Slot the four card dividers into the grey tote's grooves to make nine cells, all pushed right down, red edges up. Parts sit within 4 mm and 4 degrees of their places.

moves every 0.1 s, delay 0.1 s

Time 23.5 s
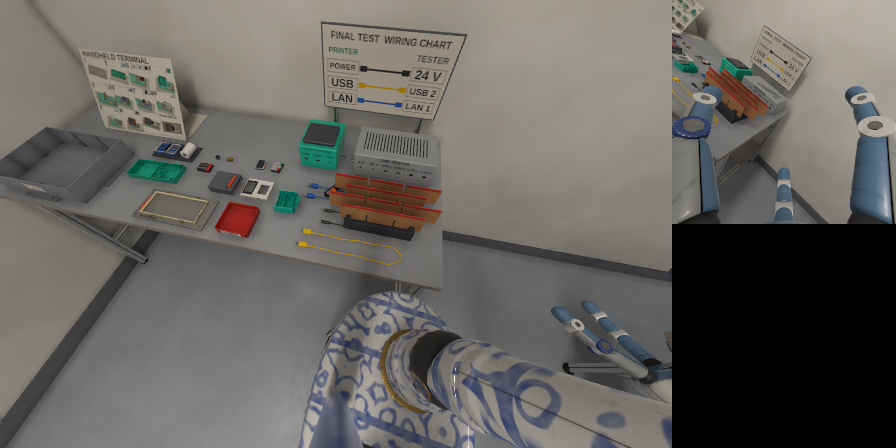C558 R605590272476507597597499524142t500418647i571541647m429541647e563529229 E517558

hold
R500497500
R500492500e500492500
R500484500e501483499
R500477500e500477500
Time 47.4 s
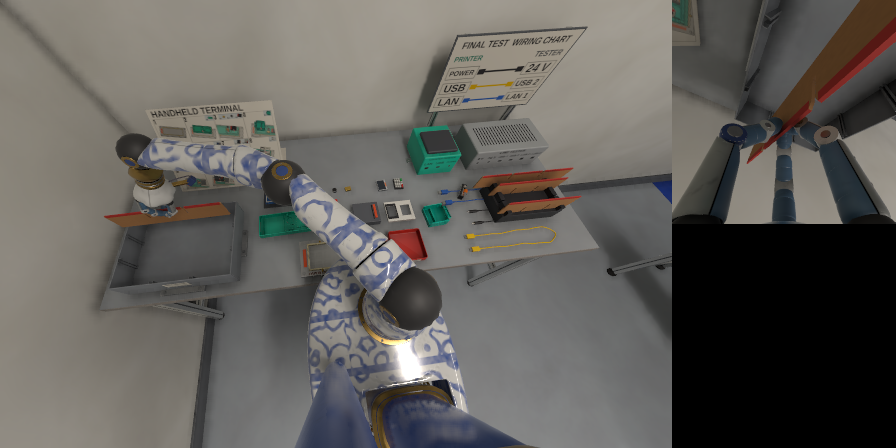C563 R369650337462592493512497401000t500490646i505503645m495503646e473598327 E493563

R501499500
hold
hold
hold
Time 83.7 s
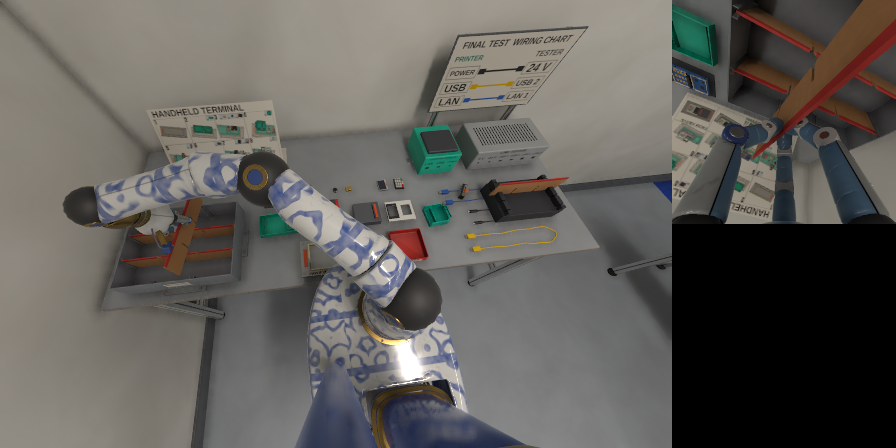C563 R382649327496593536400499493000t500491646i505504646m495504646e465583312 E493563

R474506496501494501500
R486503498
R495501499501498501500
hold
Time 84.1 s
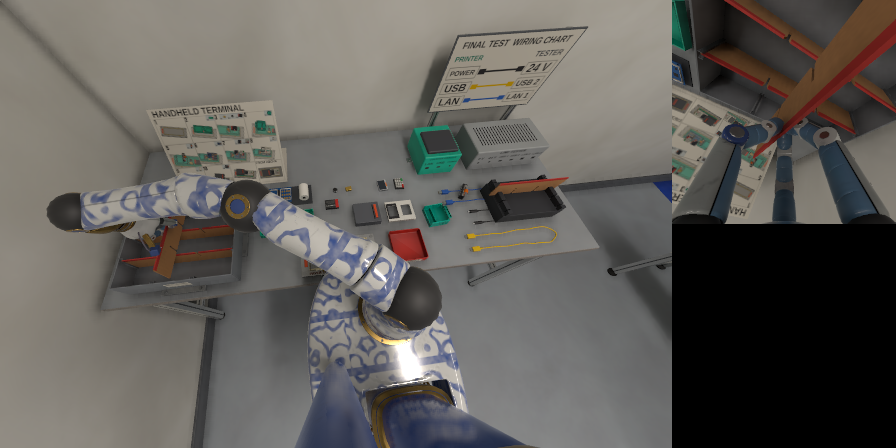C563 R375651326494593536401498488000t500491646i505504646m495504646e460588306 E493563

hold
R499500500 B500501500
B500506500
R500500500 B500515500
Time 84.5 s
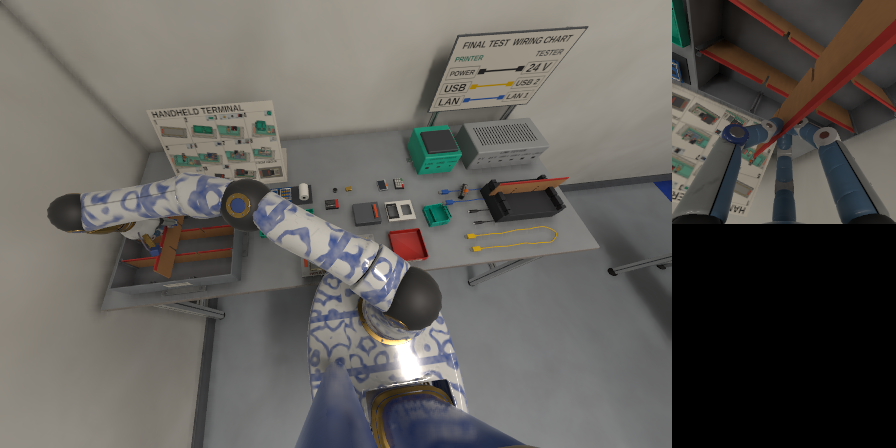C563 R374651326493593537401498487000t500491646i505504646m495504646e460588306 E493563

B500525500
B500531500
B500533500
B500530500
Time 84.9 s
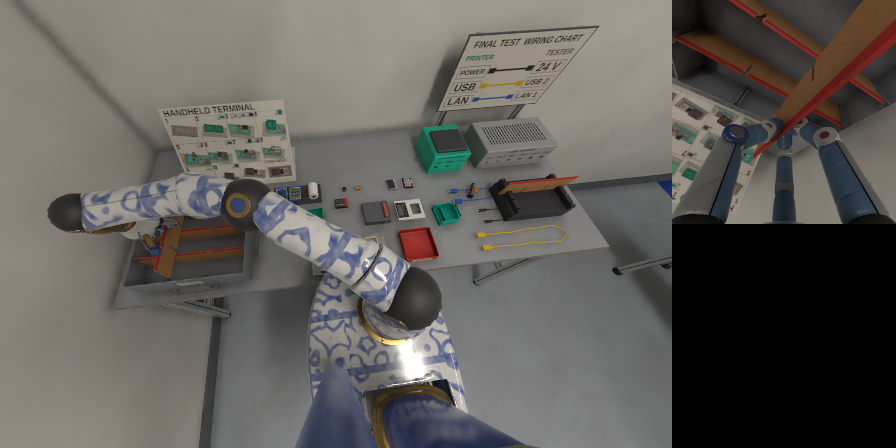C563 R375651326493593537401498487000t500491646i505504646m495504646e462588307 E493563

B500523500
B500513500
hold
hold
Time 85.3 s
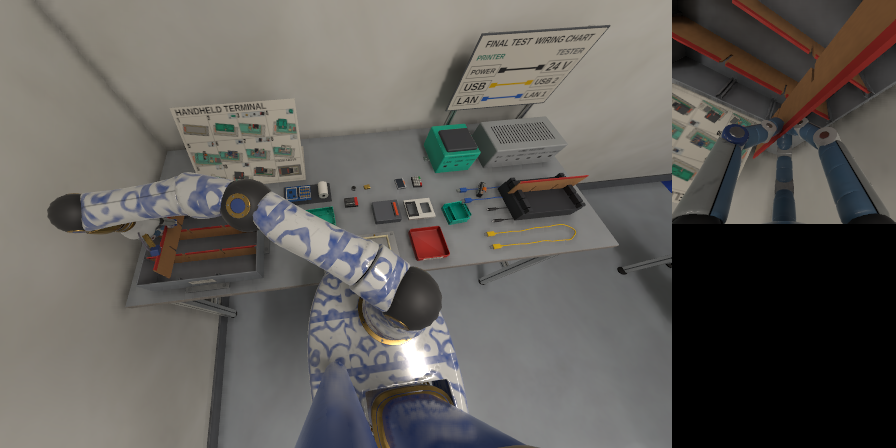C563 R375651326493593537401498487000t500491646i505504646m495504646e461588306 E493563

hold
hold
R500504501
R500508501499500499500
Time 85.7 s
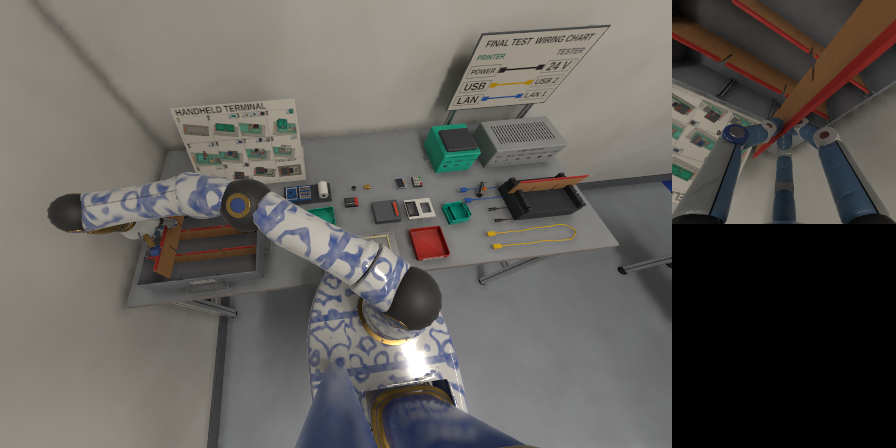C563 R374652326493593537401498487000t500491646i505504646m495504646e460588307 E493563

R500511502
R499510501499500499500
R500510501
R500509500
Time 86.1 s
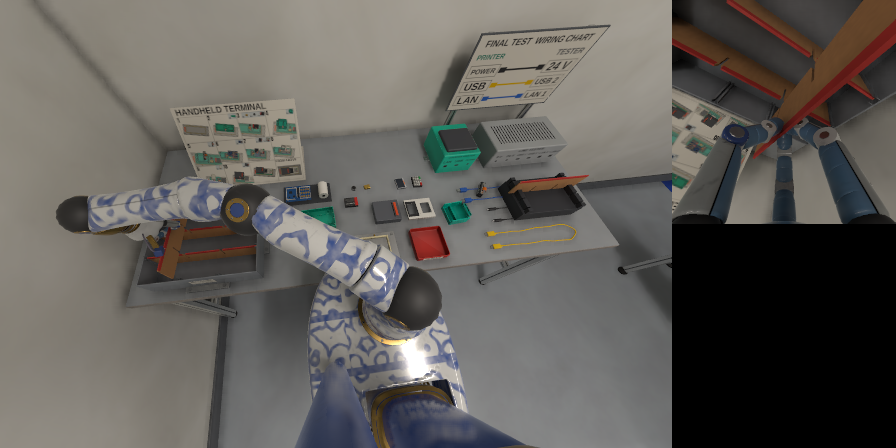C563 R374656327494593535401499487000t500491646i505504646m495504646e459591306 E493563

R500507501
R500506502
R500504502501500500500
R500503502503500500500
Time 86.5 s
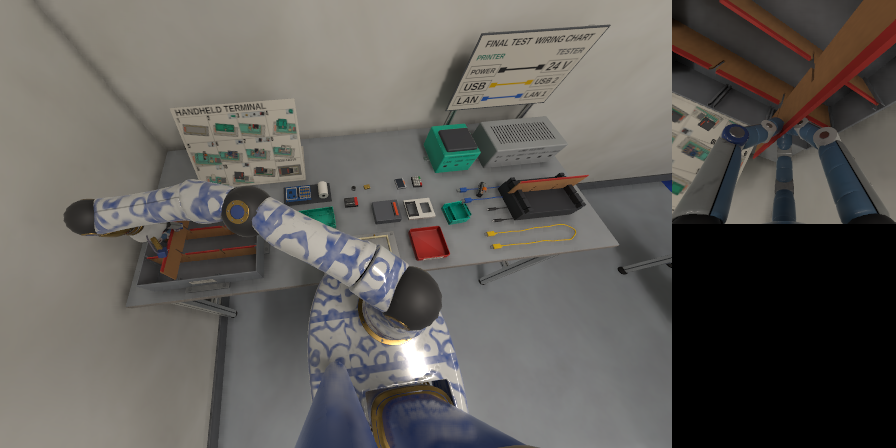C563 R374659327494593536401499487000t500491646i505504646m495504646e459593306 E493563

R500503499504500500500
R500504497504500501500
R501503497
R501502498
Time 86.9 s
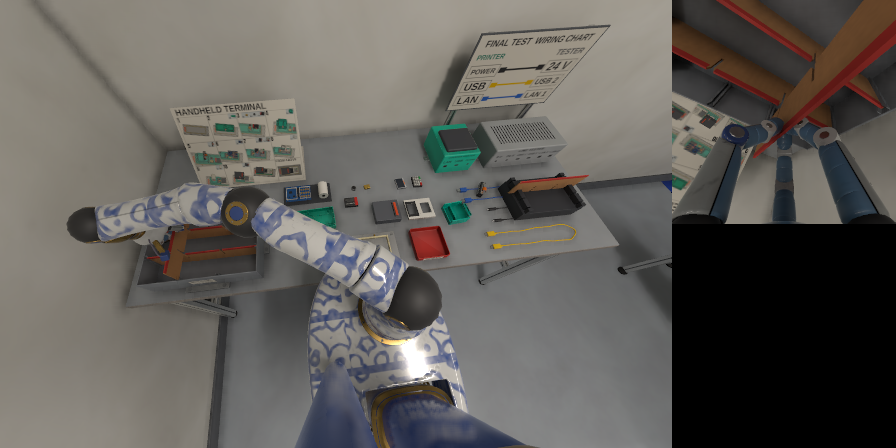C563 R374660327494591540401499487000t500491646i505504646m495504646e459592306 E493563

R500504499
R500506500
R500505500
hold
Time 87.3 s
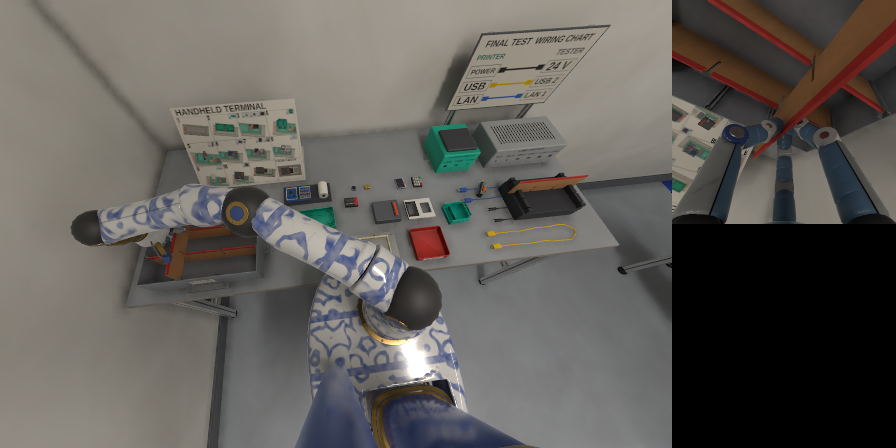C563 R374662327494591540401499487000t500491646i505504646m495504646e459593306 E493563

hold
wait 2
R501505500
R501512500
R500518501
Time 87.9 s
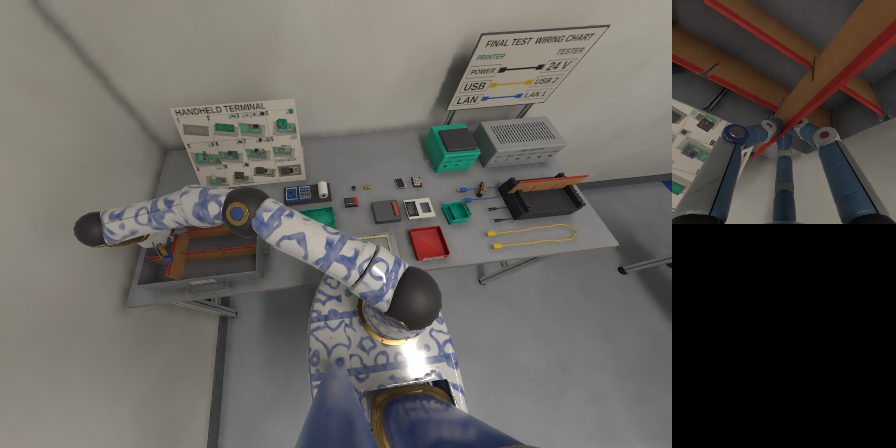C563 R374665327494591540401499487000t500491646i505504646m495504646e459594306 E493563

R499521500
R500522500
R500521500
R500516500
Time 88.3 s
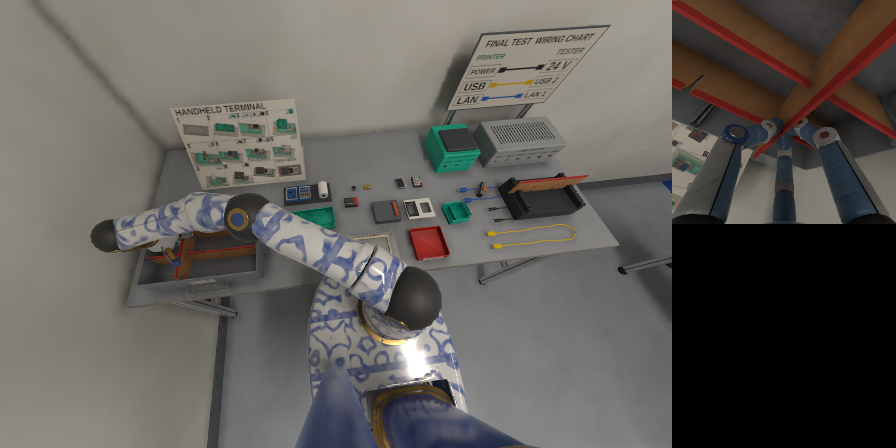C563 R374673327494591540401499487000t500491646i505504646m495504646e458598306 E493563

R500512499
R500506500
R500503500
hold
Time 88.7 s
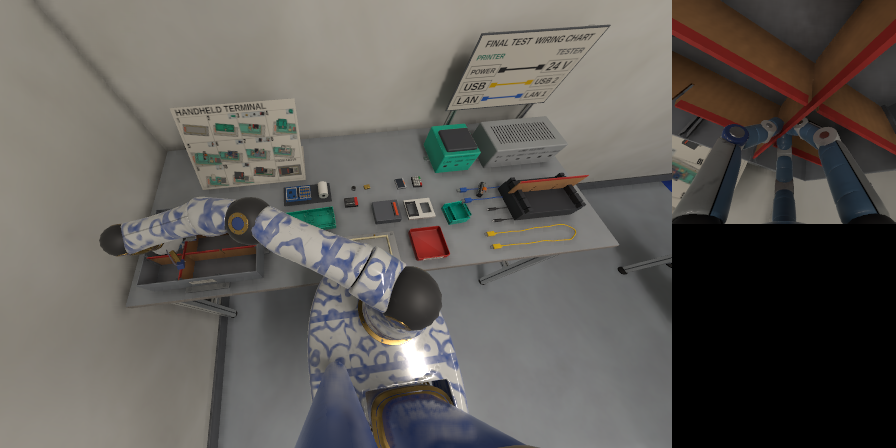C563 R374677327494591540401499487000t500491646i505504646m495504646e457601305 E493563

hold
R500500500t500513493i483490488m516490489
R500499500t500500501i499500500m501500500e499503501
R500498500t500499500i501500500m499500500e500503502
R501497500t500499499i501500499m499500499
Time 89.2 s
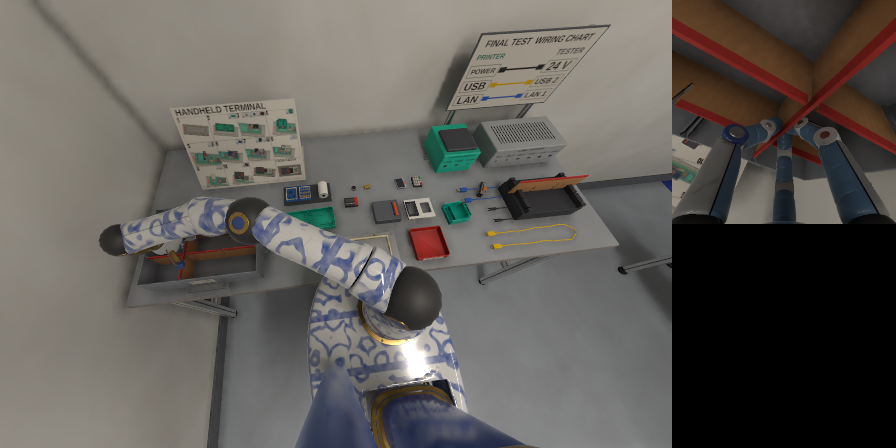C563 R374677326494591540401499487003t500489647i506505647m493505647e458601306 E493563

R501494500t500499499i501500499m499500499
R501490500t500498499i502501499m498501499
R502481500t500492500i510505500m493504500
R506471501500501500500t500486500i516508500m486507501
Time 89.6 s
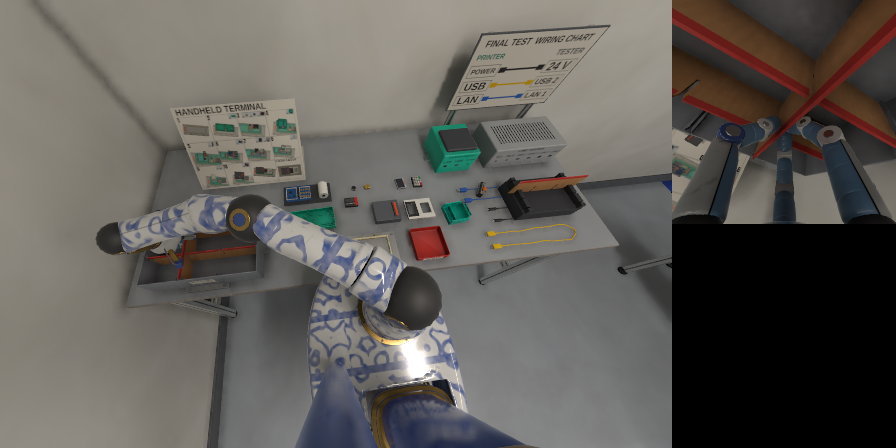C563 R375674326494591540401499487007t500487646i508506646m492506646e458600306 E493563

R520466504500503500500t500483501i519510500m482509501
R536466507500506500500t500489500i512506500m487507501
R551468510500508500500t500495500m493504500e537458536
R560472511500509500500m498501500
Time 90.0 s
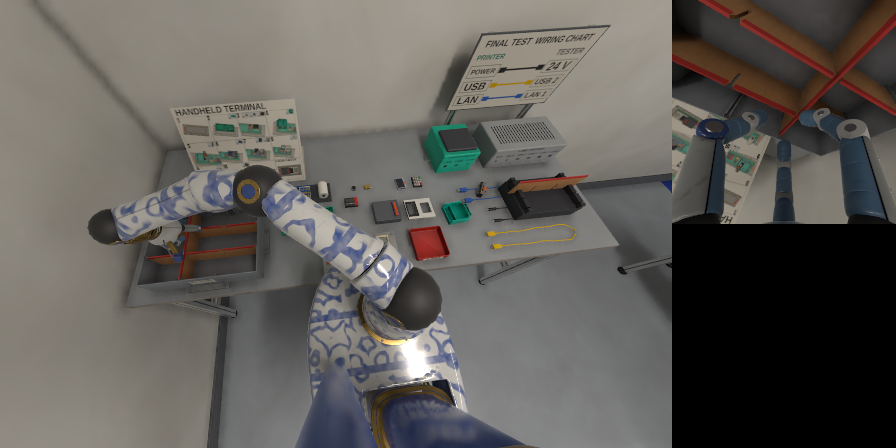C563 R385661328495591541400498492043t500470647i525515646m475515647e465587313 E493563

R564477511500509500500
R565480511499510499500e547462522
R565481512499511499500e548467518
R566483513499511499500e550468513
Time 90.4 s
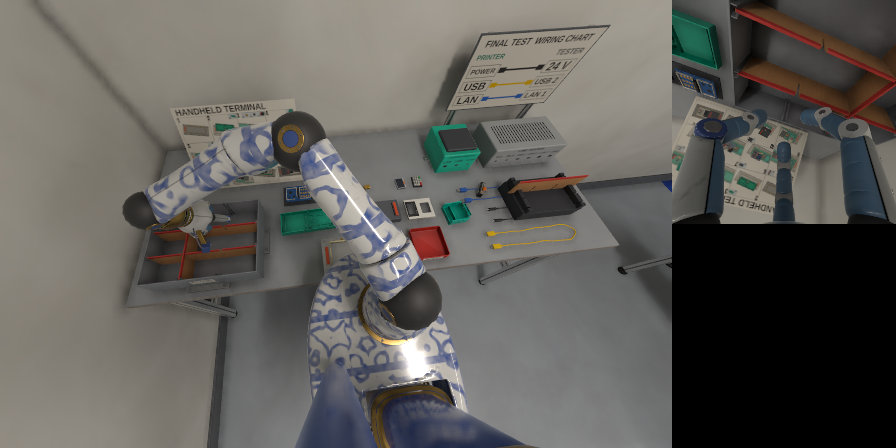C563 R415650334500591542400496507045t500470647i526515646m474515647e490565328 E493563

R567484512499510499500e551469507
R567485511500510499500e551470502
R567487512500511499500e552471498
R566488512499511499500e552473493
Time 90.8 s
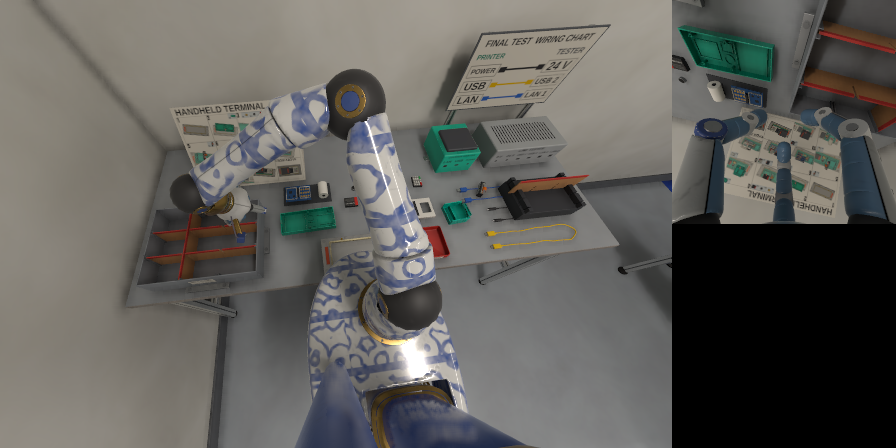C563 R443644339505591542402496521045t500470647i526515646m474515647e512552329 E493563

R566489512499511499500e552475488
R567490512500511499500e553477483
R568492513500511499500e553479478
R568493513500511500500e552481474
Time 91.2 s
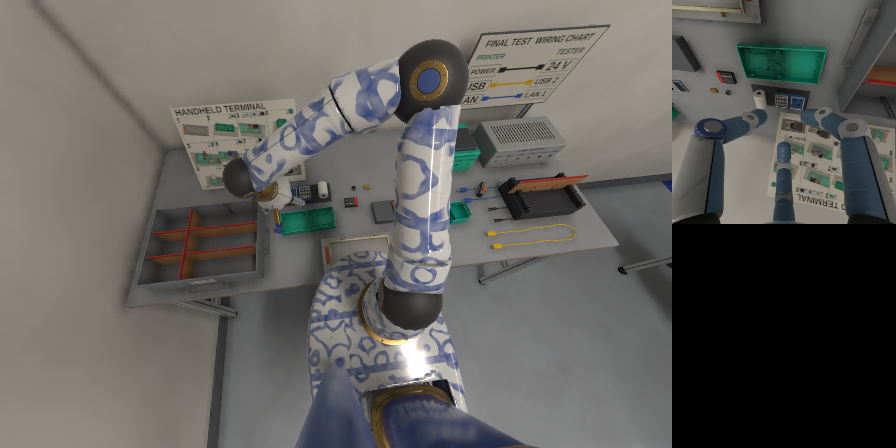C563 R468640343510591541406496534045t500470647i526515646m474515647e529544324 E493563

R568493512500510500500e551485472
R568494512500510499500e550490471
R568495513500511499500e549495470
R568496513500511500500e549500470
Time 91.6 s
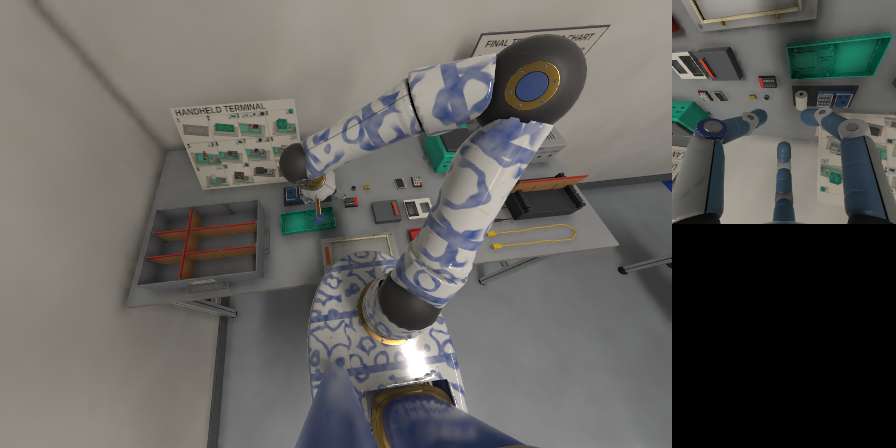C563 R500637349516591539413495549045t500470647i526515646m474515647e557537309 E493563

R568497512500511500500e548504470
R568498512500510499500e545508470
R568498513501510499500e542510469
R568499512501511499500e537511469
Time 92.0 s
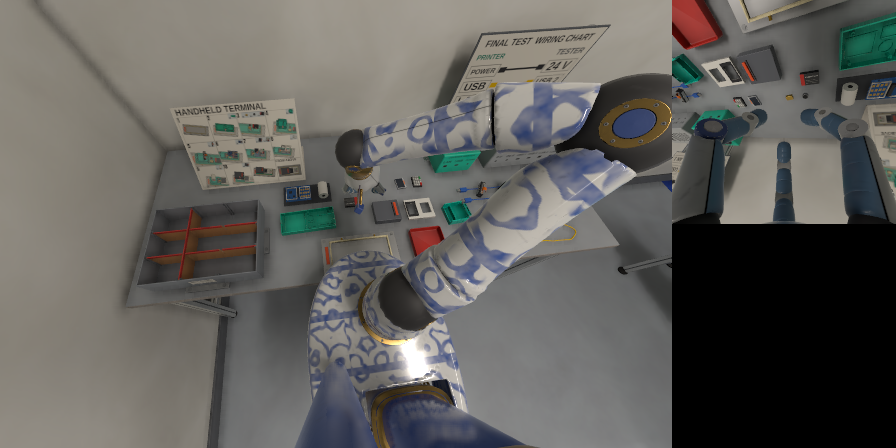C563 R525636354521591536420494559045t500470647i526515646m474515647e573539299 E493563

R568500512501511499500e532512469
R568500513501511499500e528513470
R568501513501510499500
R568502512501510499500
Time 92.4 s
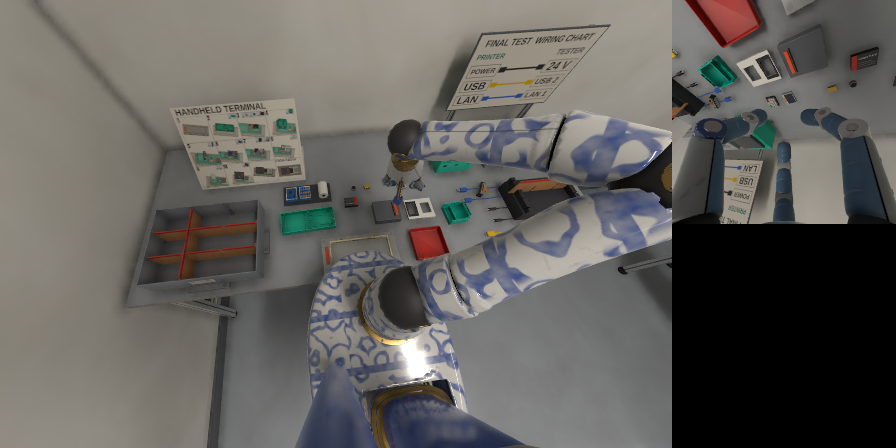C563 R556636360526591533431494572045t500470647i526515646m474515647e590546283 E493563

R569502512501511499500e517513481
R569503513501511499500e517514486
R568504513501510499500e515514490
R568505512501510499500e514514494
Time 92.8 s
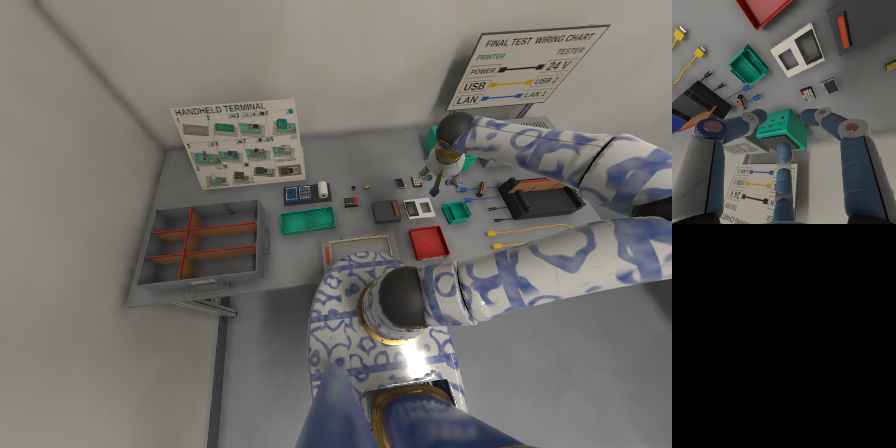C563 R582638364530591530441493580045t500470647i526515646m474515647e595551277 E493563

R568505512501511499500e513516498
R568506513501511499500e513517502
R567507513501510499500e513519505
R568508513501510499500e514521509
